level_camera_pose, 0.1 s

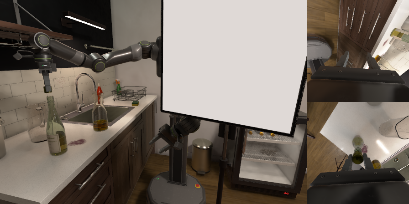R -491 116 740, 0 100 1, -58 -1 81, 32. L 13 388 686, -65 69 32, -73 -68 0, 55. Camera 1359, 0 24 97, 100 1 0
R377529435500600501442499581032 L503597421435569532427432500055

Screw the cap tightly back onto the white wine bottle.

R377529435500600500442500581000 L503597422
